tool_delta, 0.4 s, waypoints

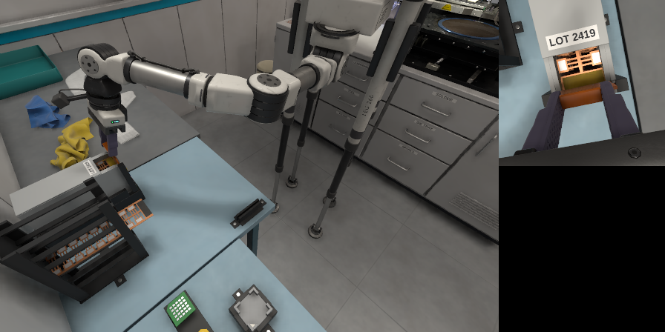R -372 453 473, -24 95 -20, -67 -2 74, 39. Base. Camera 1519, 1 74 67, 100 -1 0

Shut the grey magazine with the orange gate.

R495500512500500500461 B499500500
